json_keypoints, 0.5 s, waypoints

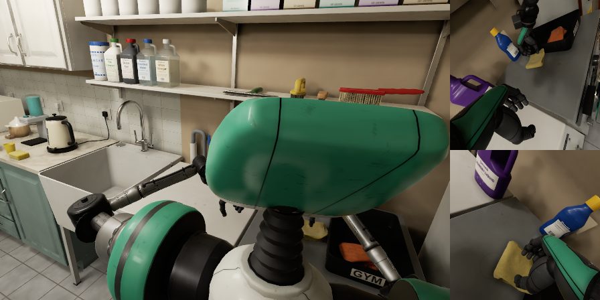R 621 -20 932, -1 0 -100, 98 17 -1, 42, tips 15 18 125, 21 75 126, 4 75 125, -13 76 121, -28 78 109. L 461 240 980, 2 0 -100, -81 58 -1, 42, tips 15 -18 124, 21 -76 125, 4 -75 125, -12 -76 122, -28 -77 110. Base. Camera -223 -38 1510, 84 39 -37, 43 -90 3
{"right": {"points": [622.2, -21.0, 1051.7, 590.1, -25.9, 932.0, 651.3, -15.0, 931.3], "thumb": [14.8, 18.2, 124.5], "index": [21.1, 75.5, 125.7], "middle": [4.2, 75.2, 125.1], "ring": [-12.6, 75.6, 121.4], "little": [-27.6, 78.1, 109.5]}, "left": {"points": [458.8, 240.1, 1100.5, 435.4, 258.2, 980.1, 485.8, 221.9, 980.9], "thumb": [14.7, -18.3, 124.2], "index": [21.3, -75.6, 125.2], "middle": [4.0, -75.3, 124.9], "ring": [-12.4, -75.9, 121.6], "little": [-27.9, -77.3, 109.5]}, "base": [0.0, 0.0, 0.000]}

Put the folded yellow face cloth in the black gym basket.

{"right": {"points": [625.2, -8.0, 1036.8, 593.8, -12.4, 916.9, 655.0, -1.7, 916.6], "thumb": [15.0, 18.6, 124.5], "middle": [4.2, 76.0, 125.3], "ring": [-12.4, 75.5, 121.5], "little": [-28.1, 78.1, 109.5]}, "left": {"points": [449.1, 254.9, 1103.1, 424.7, 271.5, 982.7, 477.2, 238.3, 983.5], "thumb": [14.5, -17.9, 123.9], "middle": [4.0, -75.2, 124.9], "ring": [-12.1, -76.4, 121.7], "little": [-27.2, -77.1, 109.4]}, "base": [0.0, 0.1, 0.000]}
